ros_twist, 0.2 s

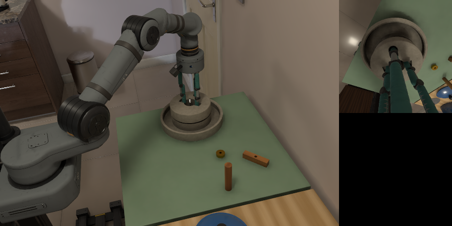R 571 339 879, -3 -3 -100, 98 -20 -3, 48. Camera 363 -666 1593, 9 80 -60, 97 -19 -11

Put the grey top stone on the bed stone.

twist: {linear: {x: 0.004, y: 0.011, z: -0.015}, angular: {x: 0.00, y: 0.00, z: 0.00}}
gripper: {position: 0.038}
